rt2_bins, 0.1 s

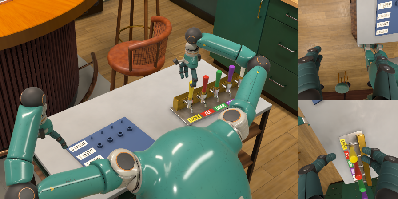R 491 -325 226, 0 0 -100, 99 -16 0, 61, tips 0 -38 138, 12 40 143, -12 40 143. L 276 421 307, -1 -1 -100, 0 -100 1, 126, tips 0 75 145, 12 -74 147, -12 -74 147. Base. Camera -745 634 1335, 67 -41 -62, -50 -87 4

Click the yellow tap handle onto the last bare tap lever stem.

0 126 134 131 128 128 128 117 128 128 128 128 129 129 128 129 129 128 128 128 128 128 128 0 128 128 128 128 128 128 128 128 128 128 128 128
